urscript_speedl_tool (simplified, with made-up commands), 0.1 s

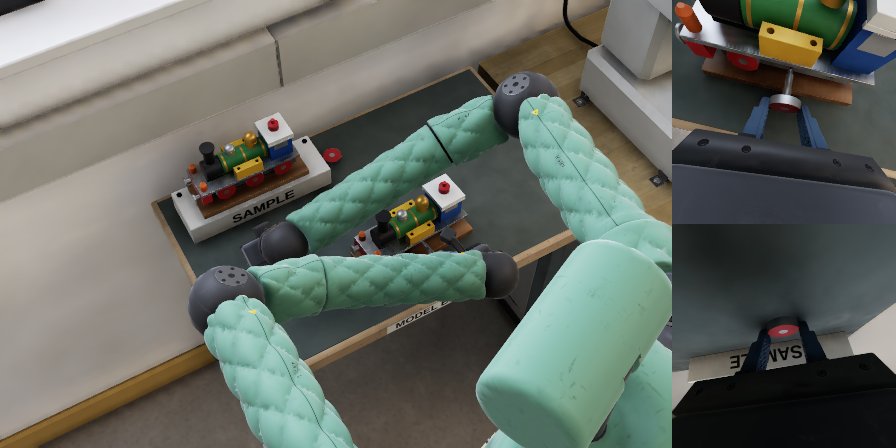R -219 1535 1061, -33 77 55, -85 0 -52, 40. L 147 1514 994, -38 71 60, 85 0 53, 39. Base. Camera 1552, -3 81 59, 100 4 0

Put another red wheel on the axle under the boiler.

right: speedl(in_tool([-0.029, -0.039, -0.049, -0.01, 0.23, 0.00]), a=5)
right: rq_move(185)
left: speedl(in_tool([0.000, 0.000, 0.000, 0.00, 0.00, 0.00]), a=5)
left: rq_move(187)
set_base([0.000, 0.000, 0.00])
